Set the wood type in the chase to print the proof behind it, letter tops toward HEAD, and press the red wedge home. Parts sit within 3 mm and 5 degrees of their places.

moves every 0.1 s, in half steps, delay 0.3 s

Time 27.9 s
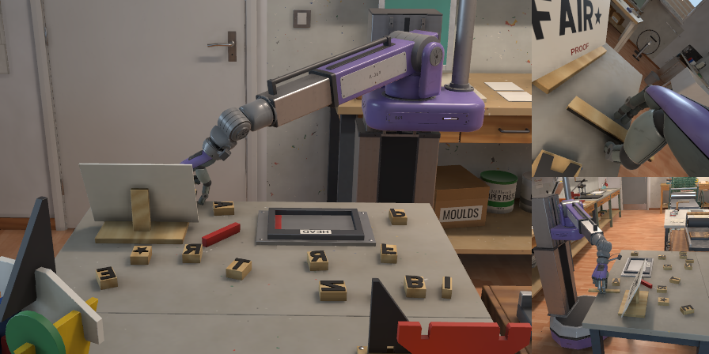C520 R451666657498600500400498504041t516517622i524573623m507573623r492531577l482531568e500612675

R503460500l500501502
R501478501
hold
hold
hold
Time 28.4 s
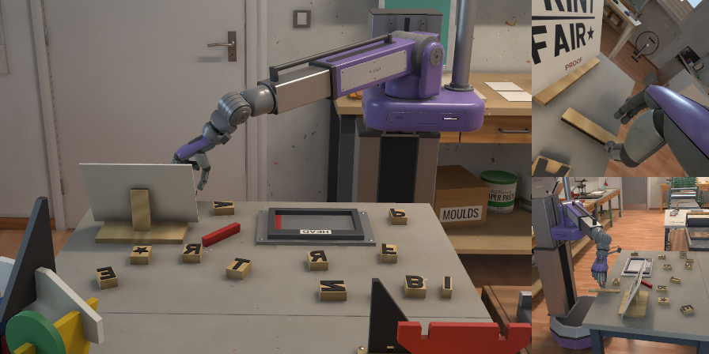C520 R451657657497600500400497504037t515521622i524573623m507573623r492531578l482532570e501605675

B499498500
B496494500
B492487500
B487479500
B483472500
B479466500
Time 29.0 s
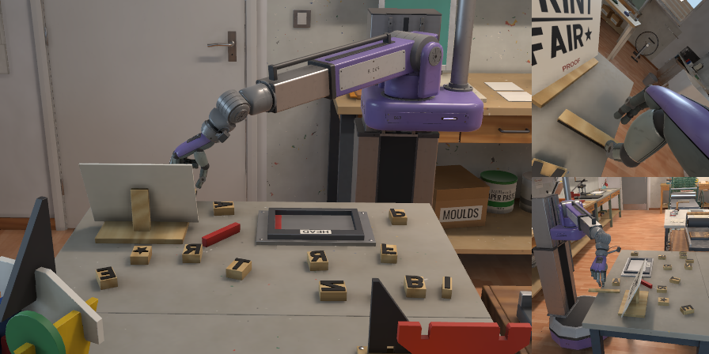C520 R449656659497600500400497504036t515522622i524573623m507573623r492531578l482532570e498604676

B476460500
B473456500
B470451500
B467448500
B466446500
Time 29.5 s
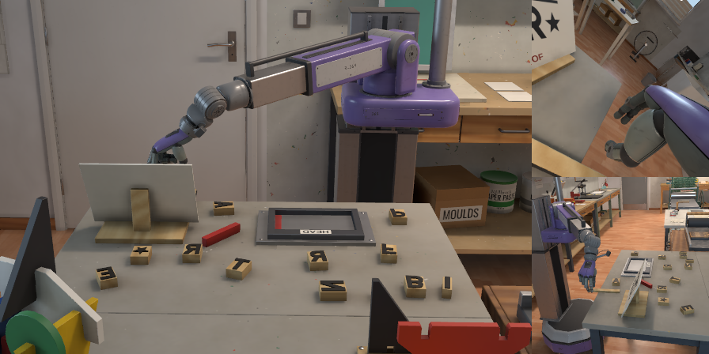C520 R431656672497600500400497504036t515522622i524573623m507573623r492531578l482532570e480604689

B465445500
B466444499
B466444499
B467446500
B467448500
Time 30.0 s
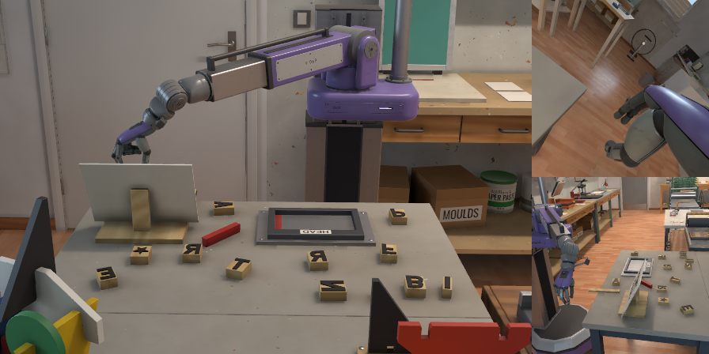C520 R406656690497600500400497504036t515522622i524573623m507573623r492531578l482532570e458604705

B470452500
B473456500
B476461500
B479466500
B483473500
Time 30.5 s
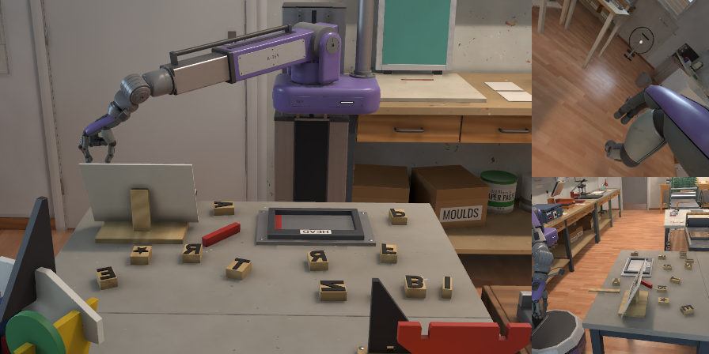C520 R380656709498600500400498504036t515522622i524573623m507573623r492531578l482532570e431604725

B487479500
B492487500
R503498497 B496494500
hold
hold
